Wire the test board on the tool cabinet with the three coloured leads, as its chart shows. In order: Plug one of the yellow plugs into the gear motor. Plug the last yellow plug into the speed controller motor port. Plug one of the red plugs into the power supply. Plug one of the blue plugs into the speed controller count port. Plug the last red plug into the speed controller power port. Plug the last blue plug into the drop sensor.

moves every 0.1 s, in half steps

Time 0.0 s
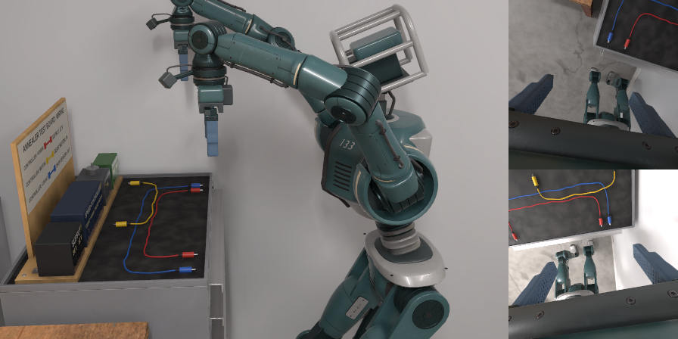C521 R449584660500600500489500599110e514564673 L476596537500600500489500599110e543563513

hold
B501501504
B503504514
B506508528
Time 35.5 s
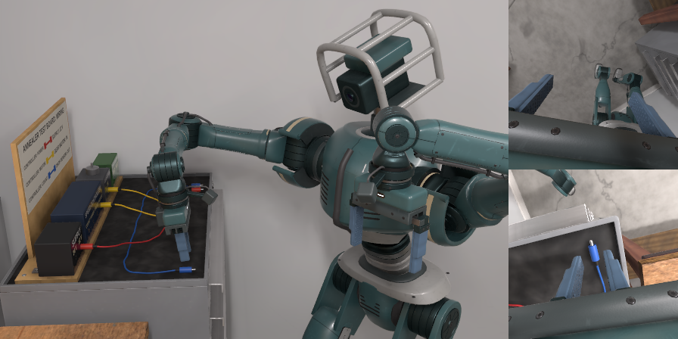C521 R459665548515599500503500400031e452613624 L552621465500600500435500576110e624583462

R499512501
R497524500
R496538499
R496544499
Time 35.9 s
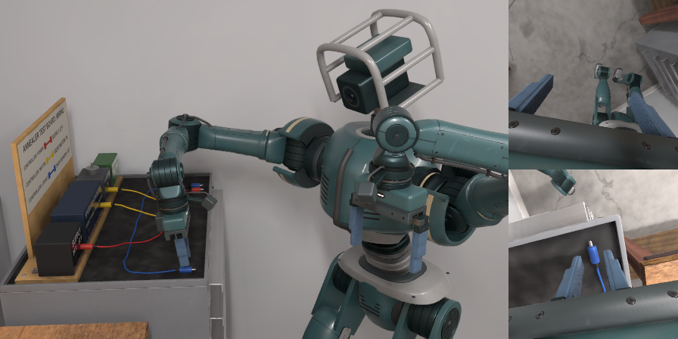C521 R459669548515599500503500400031e452615624 L552621465500600500435500576110e624583462

R497540500
R500528500
R503514500
hold
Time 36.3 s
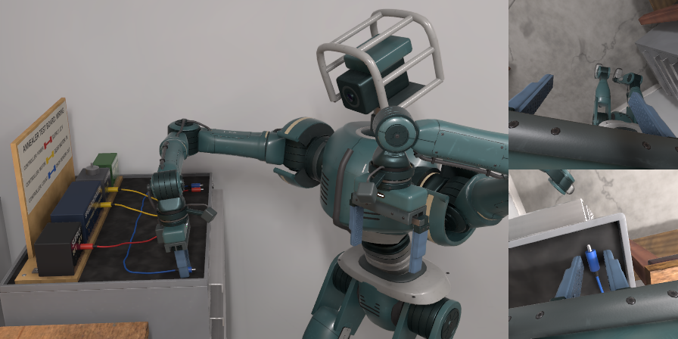C521 R458675548514599500503500400031e451617624 L552621465500600500435500576110e624583462

R500504500
hold
R500504500500500500469
R500502500
hold
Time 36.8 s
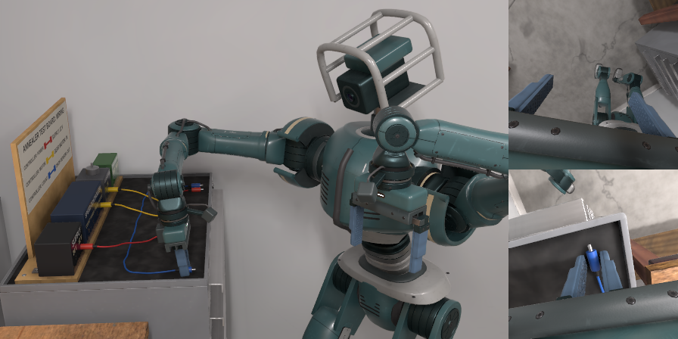C521 R458675548514599501503500400017e451617624 L552621465500600500435500576110e624583462

hold
R500500497
hold
hold
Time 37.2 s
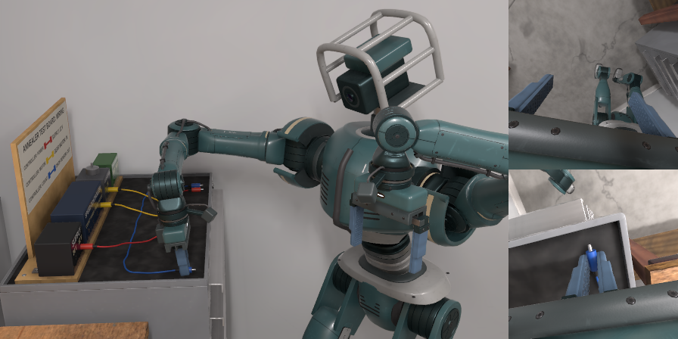C521 R458675548514599500503500400013e451617623 L552621465500600500435500576110e624583462

hold
hold
R500486500500502500500
R500468500500510500500
R494440503500526500500e505472510
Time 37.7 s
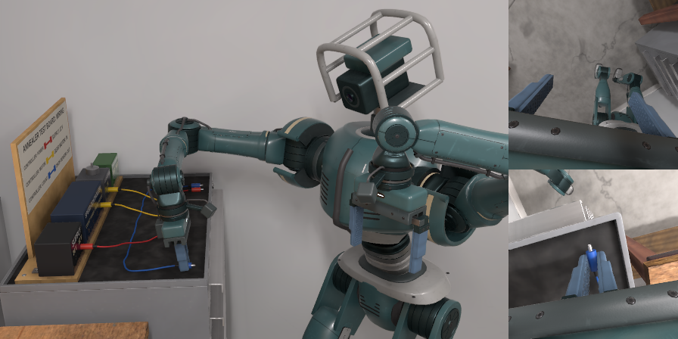C521 R458671548514599500498500400013e452616624 L551621465500600500435500576110e624583462

R486422509500544500500e508464518
R472430518500564500500e509472531
R460454525499580499500e511486541
R451478531499586499500
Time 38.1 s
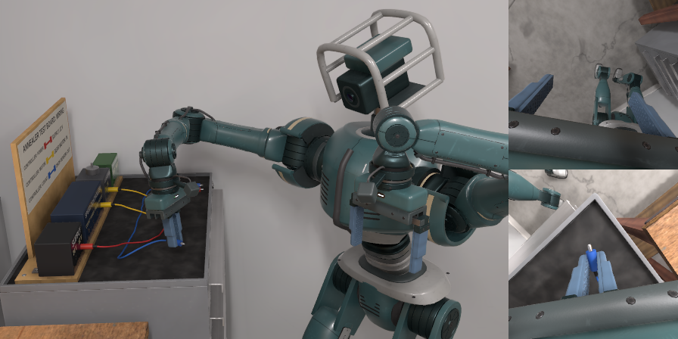C521 R452658552513599492451500413013e453611630 L552621465500600500435500576110e624583462

R447492533500588500500
R446498534500588500500
R446500534500588500500
R447502536500588500500e512500534
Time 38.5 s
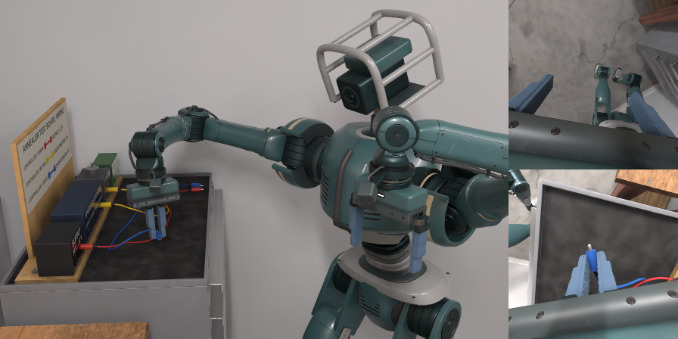C521 R440658559506599487409500459013e456612638 L552620465500600500435500576110e624583462

R447502536500588500500e512498531
R446500534500588500500e509500522
R446502537500588500500e509504522
R446502537500588500500e508504518
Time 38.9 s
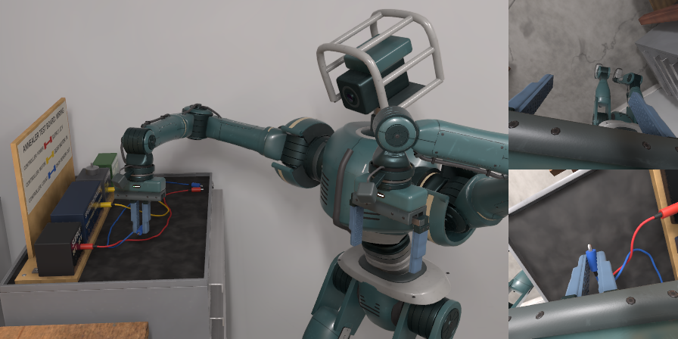C521 R429658567497599486402500522013e458612644 L551621465500600500435500576110e624583462

R446502537500588500500e506502514
R446500537500588500500e505500510
R447502538500588500500e503500506
R447504538500588500500e500500500
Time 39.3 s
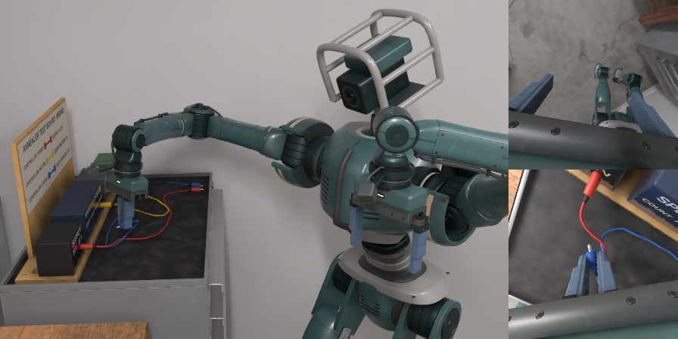C521 R418659575490599491435500576013e459613646 L552621465500600500435500576110e624583462

R446506537500588500500e498498496
R443518531500584500500
R443532526499576501500
R455536516499554501500
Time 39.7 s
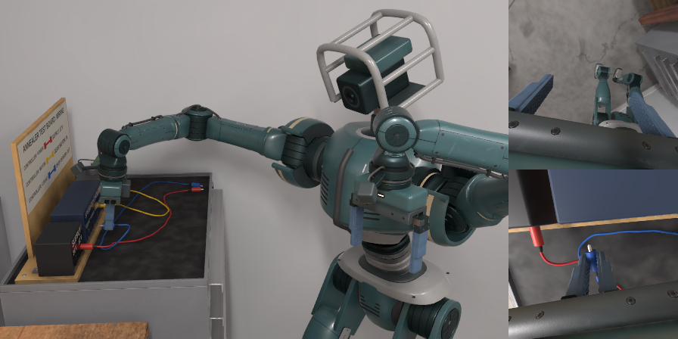C521 R406663581486599498487501599013e458613644 L552621465500600500435500576110e624583462

R470530505500532500500
R487516499
R496506499500504500500
hold
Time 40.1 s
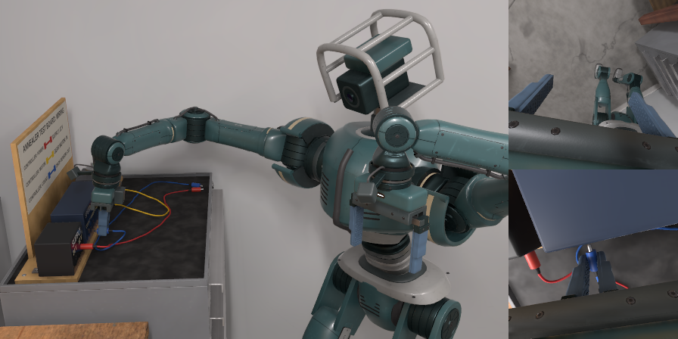C521 R403666581486599499497500600013e457614642 L552621465500600500435500576110e624583462

hold
R496500504
R490500507
R485500508
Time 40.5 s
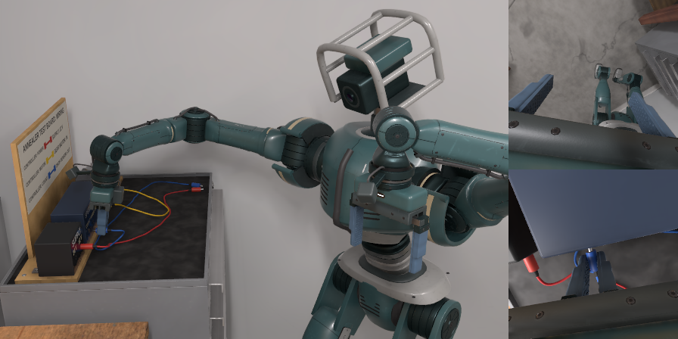C521 R402666582486599499496501600013e457614642 L552621465500600500435500576110e624583462

R484498502
R483498498
R482500499
R479500499
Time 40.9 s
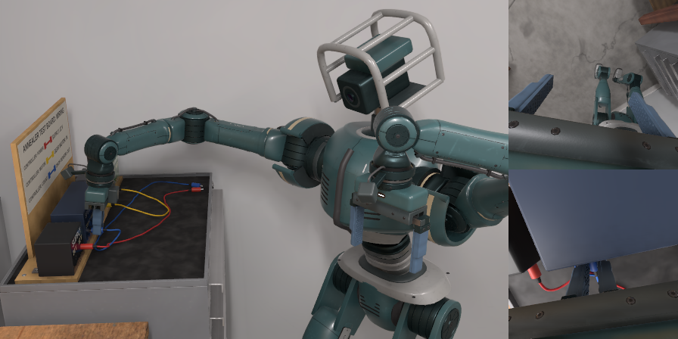C521 R400666582488599499496500600013e456614640 L552621465499600500435500576110e624583462

R473500499
R469500501
R466500501
hold
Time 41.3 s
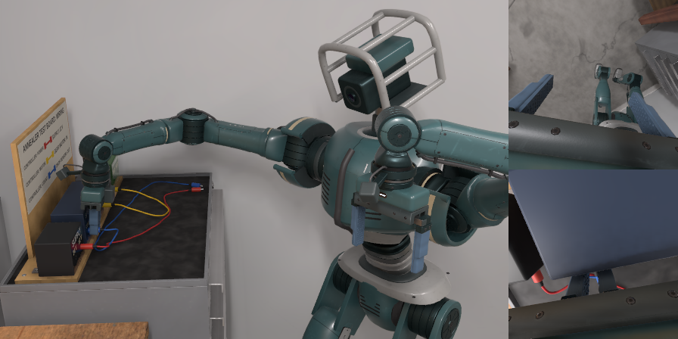C521 R398666582489599499496500600013e455614637 L552620465499600500435500576110e625583462

hold
R483502501
R490502502
R496500502
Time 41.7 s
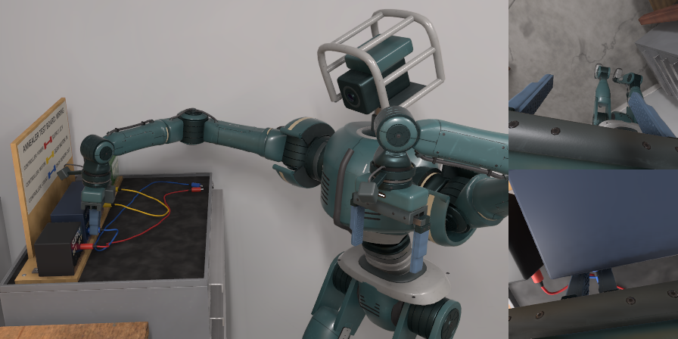C521 R398666582488599499496500600013e455614638 L552621465499600500435500576110e624583462

R500500503
hold
hold
R500500503500500503518
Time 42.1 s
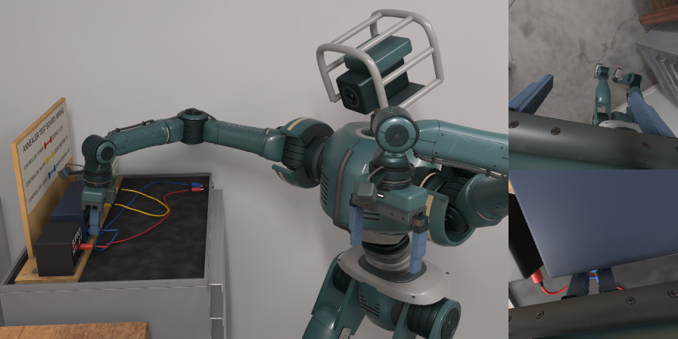C521 R398666582487599499496501600013e456614639 L551621465500600500435500576110e624583462

hold
R500500500
hold
R501498499500502500500
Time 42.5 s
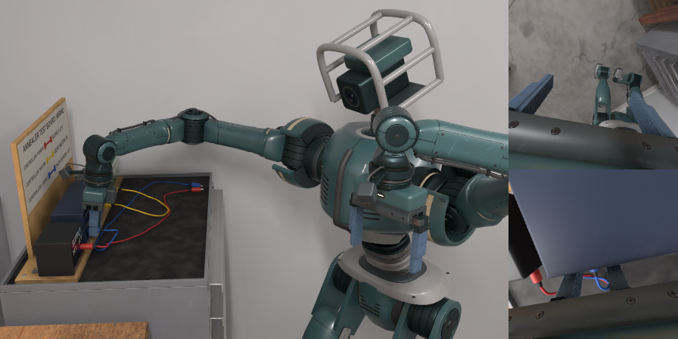C521 R398666582486599499496501600031e456614639 L551621465500600500435500576110e624583462

R506486500500504500500
R509470503500510500500
R522448515500528500500e507478513
R535436533500546500500
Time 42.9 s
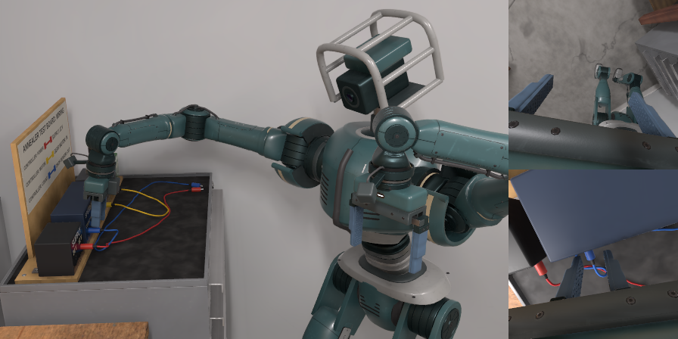C521 R401658584486599501510501599031e457612641 L551621465500600500435500576110e624583462

R547450558499566499500
R552478579499580499500
R554496592499588499500
R555502596500588500500
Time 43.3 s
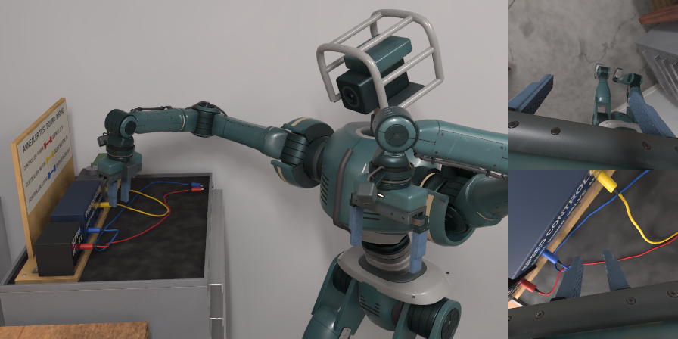C521 R412654601488599508563501578031e463613653 L551621465500600500435500576110e624583462

R555502596500588500500
R555504593499588499500
R555504593499590499500
R555504590500586497500
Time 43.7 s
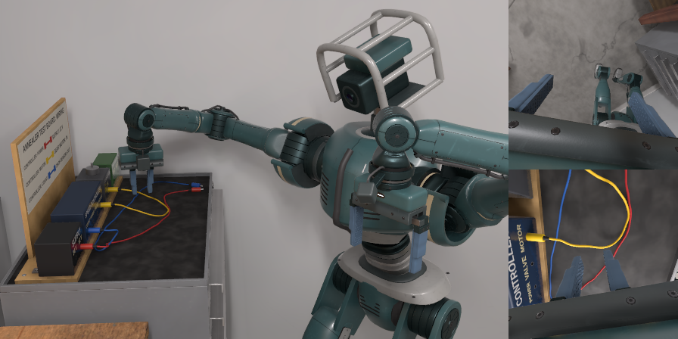C521 R423654620495599513597501525031e472620666 L551621465500600500435500576110e624583462

R545502575501570499500
R533502556501554499500
R527502544500544500500
R528502546500544500500e535502527 Le500500500
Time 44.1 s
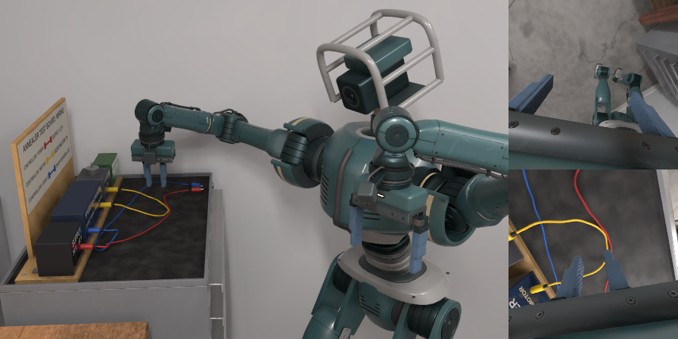C521 R430655632501599513599501486031e480625674 L551621465500600500435500576110e624583462

R537502563500558500500e552494538
R549502579500576500500e568490545
R551502583500580500500e575490543
R548502578499574499500e576478536 Le499498501
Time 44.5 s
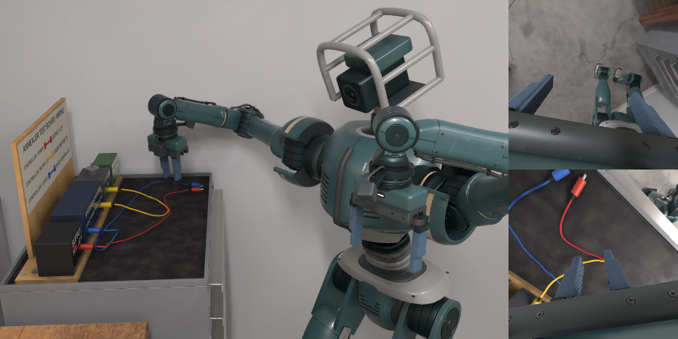C521 R440655648507599511579501439031e494624682 L552620465500600500435500576110e625583462

R540506562499560499500e573448527
R530508542497536497500e564416516
R518504522499516499500e545394499
R505496510503508500500e526380481
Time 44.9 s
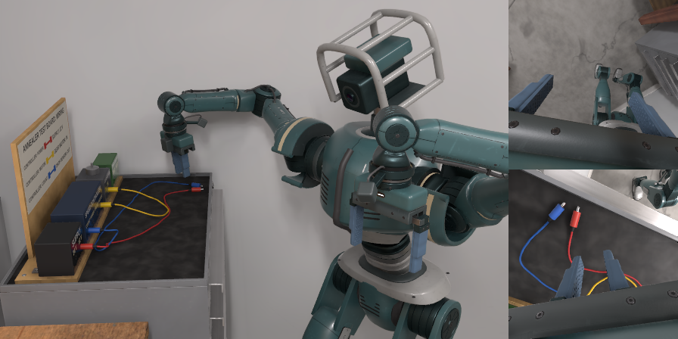C521 R445656656510599507562499421031e507608686 L552620465500600500435500576110e625583462

R497492503504506501500e512398473
R500494503501508501500e507442481
R504500507500508500500e510476493
R506502511500508500500e508488497
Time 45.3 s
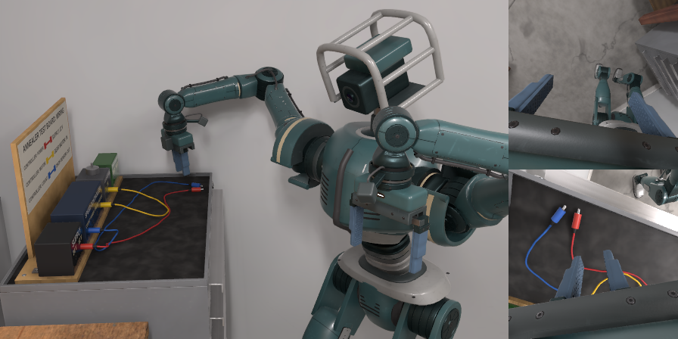C521 R445655657510599508557501418031e509594682 L552621465500600500435500576110e625583462

R506502511500508500500e507486496
R506502508500510500500e510476493
R507502510500510500500e508470488
R507500510500508500500e507470487
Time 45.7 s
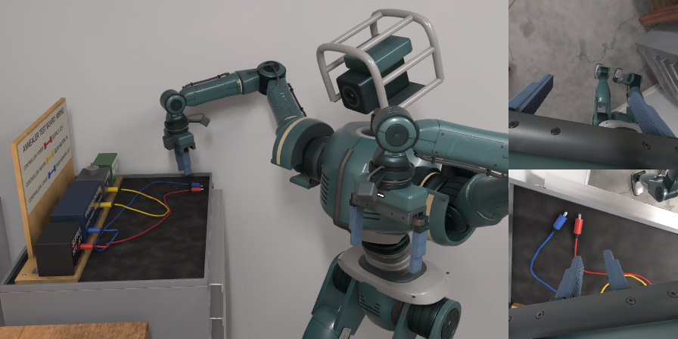C521 R447655659511599507551501414031e511589680 L551621465500600500435500576110e625583462

R505500510500508500500e507474487
R506500508500510500500e505478489
R505500510500510500500e505478489
R506500508500508500500e505478489
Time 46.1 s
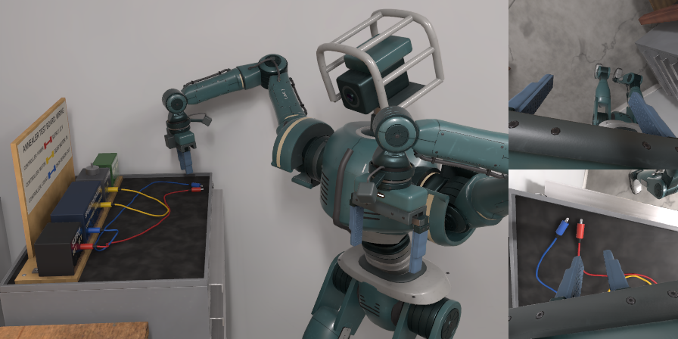C521 R448655661511599507546501411031e512584678 L552621465500600500435500576110e625583462

R505500510500508500500e505480489
R506500508500508500500e505480489
R505500510500510500500e505480489
R507500510500510500500e504478484
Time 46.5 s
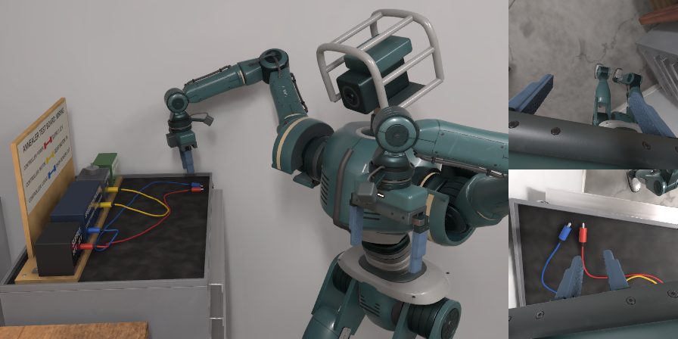C521 R449655663512599506540501408031e513580675 L552621465500600500435500576110e625583462

R513508518499528499500e497444456
R522518532499550499500e485414423
R521522533500558500500e470418412
R512524519501548501500e462448426
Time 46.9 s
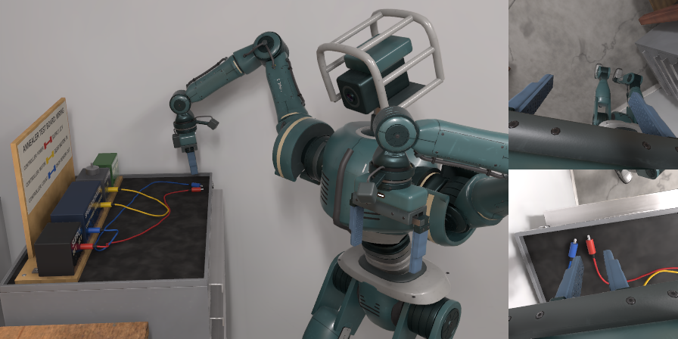C521 R452659669513599502508501400031e510566662 L552621465500600500435500576110e625583462

R503522508501532501500e463472449
R501514501500516500500e479488475
R500504500e494496492
hold
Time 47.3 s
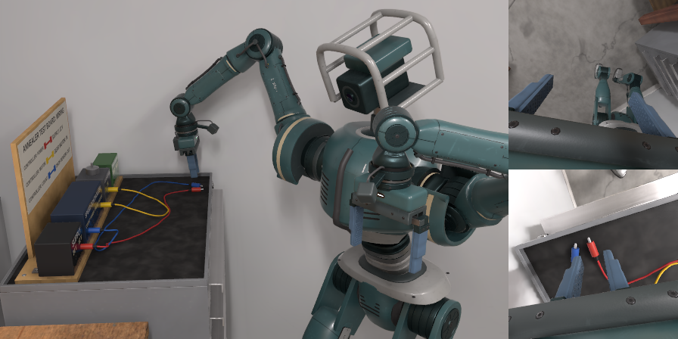C521 R453661669513599500497501400031e505563655 L552621465500600500435500576110e625583462

hold
R499508499500496500500
R497520500500492500500
R494538500499486499500
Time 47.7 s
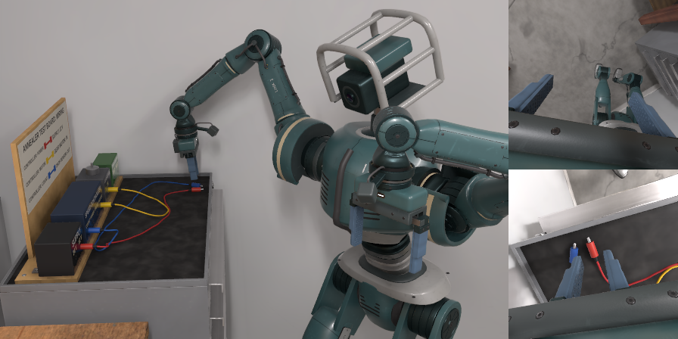C521 R452664669513599501501501400031e504563656 L552621465500600500435500576110e625583462

R492548503499484499500
R494548503499486499500
R497542503500492500500
R500532500
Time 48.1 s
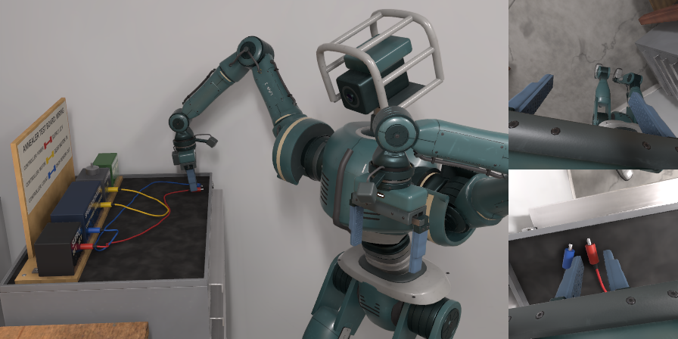C521 R451674670514599501509500400031e499568659 L552621465500600500435500576110e625583462

R501522499
R500512500
hold
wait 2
R507502501
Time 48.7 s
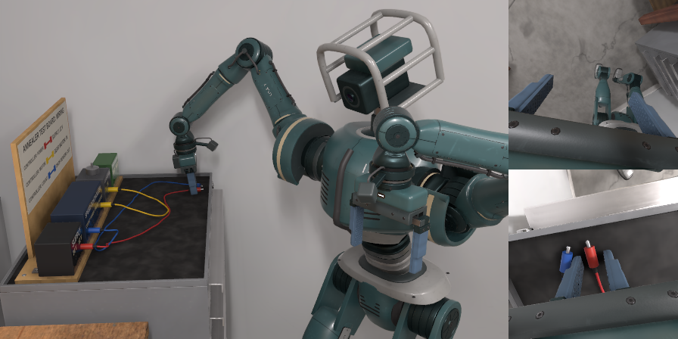C521 R451676670514599501509500400031e498569660 L552621465500600500435500576110e625583462

R510500501500500500469
R511500502
R506502503
hold
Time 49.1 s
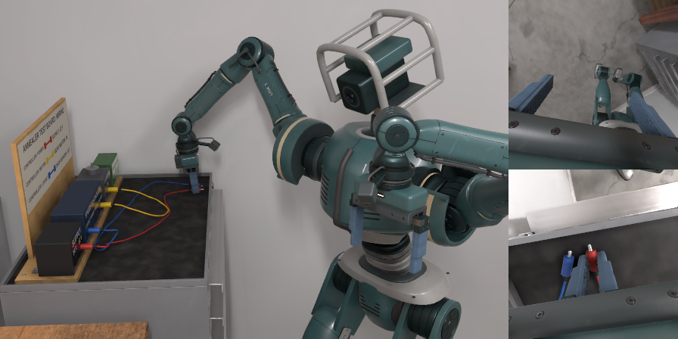C521 R453676670513599501509500400013e499569660 L552621465500600500435500576110e625583462

hold
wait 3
R500486500500496500500
R500468500500490500500
R496438493500476500500
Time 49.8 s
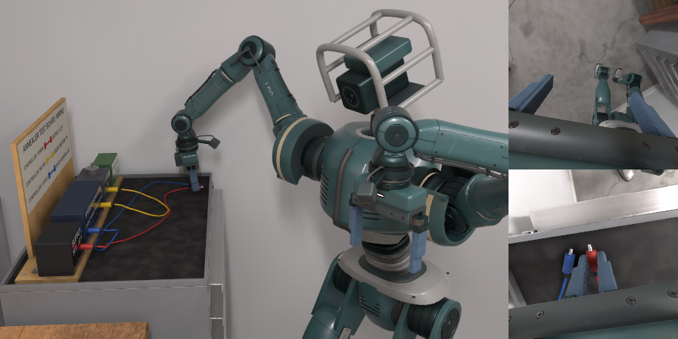C521 R453673670513599502512500401013e501568659 L551621465500600500435500576110e625583462

R490420482500462500500
R476428461500440500500e533494509
R464452442501422499500e518522533
R454478429501414499500e491532533
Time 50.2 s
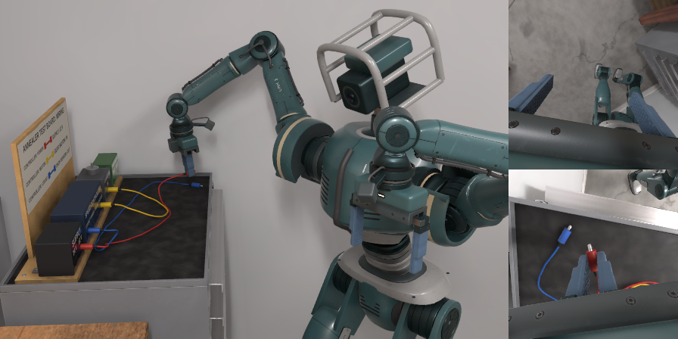C521 R448659662512599507551500414013e507567661 L552621465500600500435500576110e625583462

R448494424500412500500e469526515
R449502419500412500500
R451502418500412500500
R449502419500412500500
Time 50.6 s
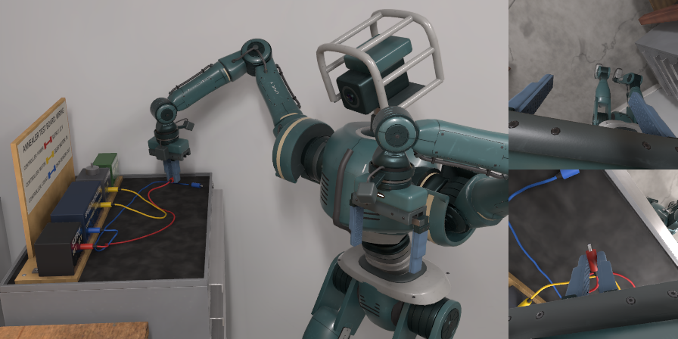C521 R438658646505599513592500462013e499572663 L552621465500600500435500576110e625583462

R448502418500412500500
R448502418500414500500
R449502417499414501500e446532488
R449502417499412501500e447530483
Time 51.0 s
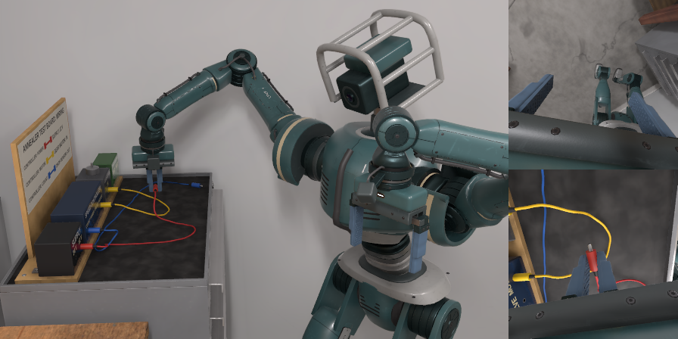C521 R427658628496599514597500524013e488579662 L551621465500600500435500576110e625583462

R449500414500412500500e446530479
R451502415500412500500e447528472
R451502415500412500500e451522465
R449502414500412500500e452516458
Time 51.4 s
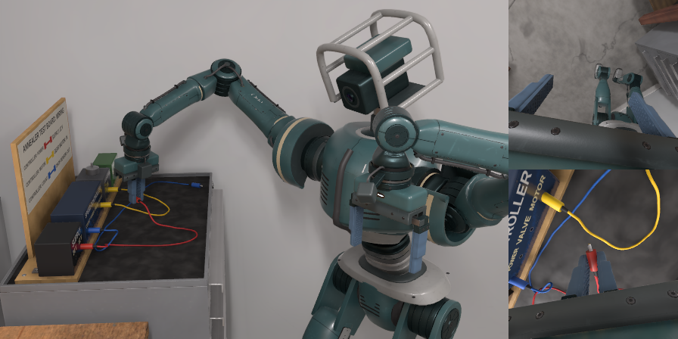C521 R417659611489599509564500577013e476584655 L551621465500600500435500576110e625583462

R449504417500412500500e455514452
R447518428499418501500e457516452
R447532445497426500500
R458536469497448500500
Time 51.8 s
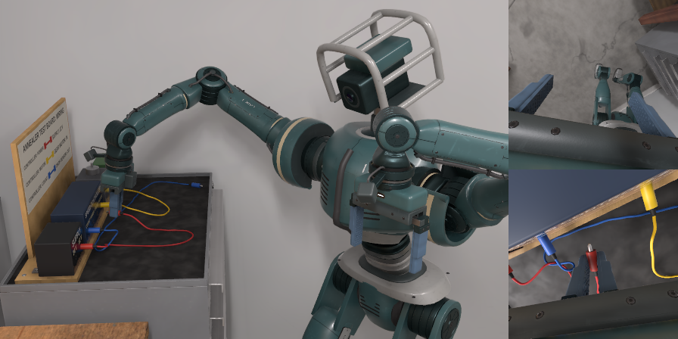C521 R406662596486599501510501599013e467588645 L552621465500600500435500576110e625583462

R473530488500470500500
R487516496
R496504499
R500500500499500501500
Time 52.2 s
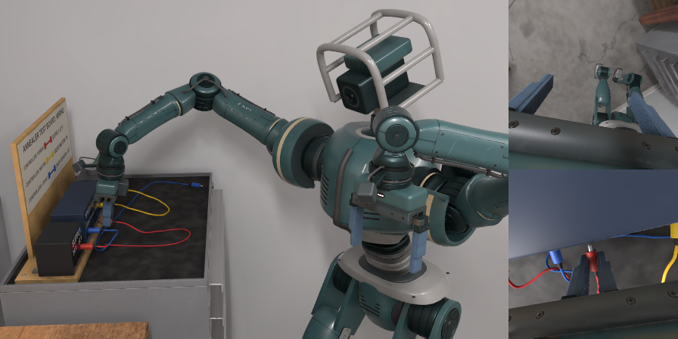C521 R403666594486599499497501600013e464591643 L552621465500600500435500576110e625583462

hold
R500500500500500500500
hold
hold
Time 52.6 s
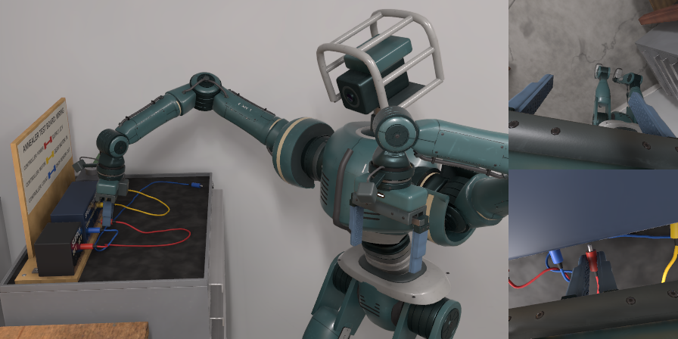C521 R403666594486599499497501600013e465591643 L552621465500600500435500576110e625583462

R496500504
R489500509
R485500508500500497500
R484500502
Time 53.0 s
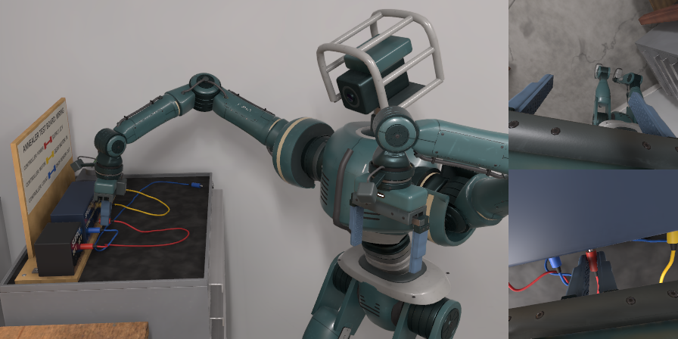C521 R401666596486599498497501600013e464591642 L552621465500600500435500576110e625583462

R484500499
R482500499
R479500499
R474500498500500503500
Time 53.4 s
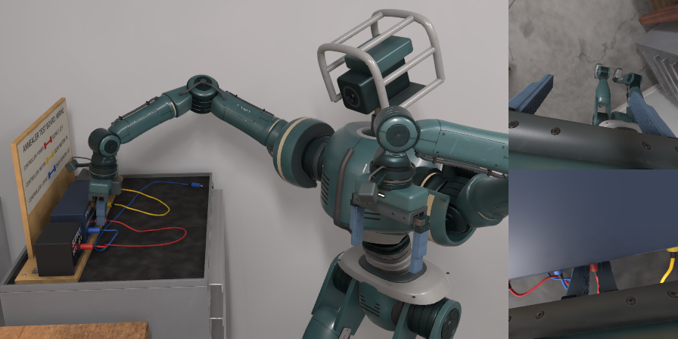C521 R398666595488599499497501600013e462592640 L552620465499600500435500576110e625583462

R469500498
R466500498
hold
hold
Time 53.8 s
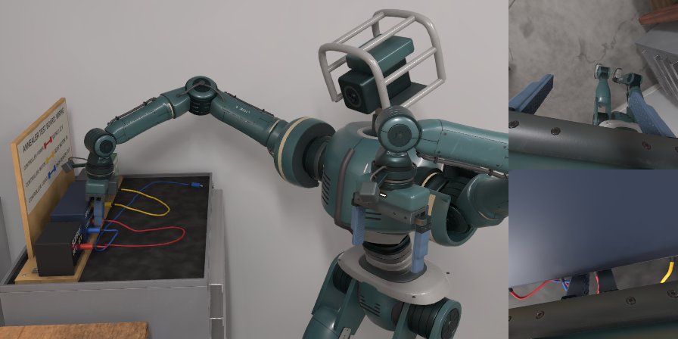C521 R397666595490599499497500600013e461593638 L552620465499600500435500576110e625583462

R483500501
R492500500
R496500499499500507500
R500500500
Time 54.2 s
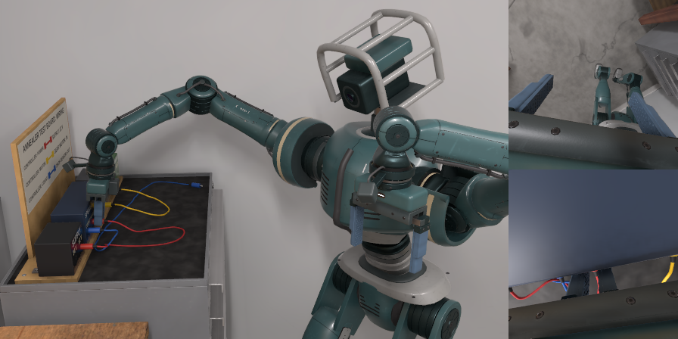C521 R397666595487599499497501600013e462592639 L552621465499600500435500576110e624583462

hold
hold
hold
R500500500500500500518
